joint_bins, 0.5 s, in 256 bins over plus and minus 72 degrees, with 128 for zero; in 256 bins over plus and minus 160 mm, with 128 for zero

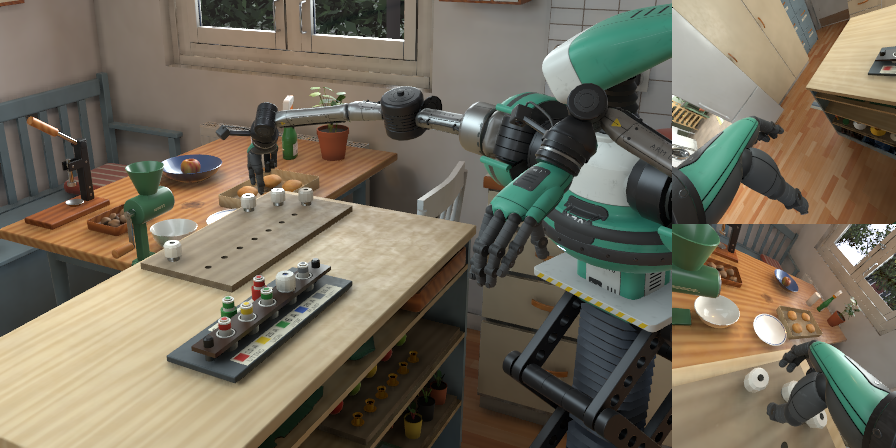R joints 115 79 -125 37 -111 69 -107, 318 -854 84, -2 -1 -100, -31 -95 1, 56, tips 15 11 124, 24 82 126, 6 83 125, -10 40 66, -22 39 59. L joints 107 58 -66 121 79 -98 60, 448 173 295, -1 0 -100, -100 0 1, 96, tips 15 12 123, 21 -106 124, 4 -106 125, -13 -107 122, -28 -104 102. Torso joints 262. Base. Camera 1148 871 747, -48 -79 -38, -85 53 -2

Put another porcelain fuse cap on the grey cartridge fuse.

128 127 128 128 128 129 129 151 128 128 128 128 128 128 128 128 128 128 128 128 128 128 128 127 129 127 126 127 130 126 255 128 128 128 128 128 128 128 128 128 128 128 128 128 128 128 128 75 90 139
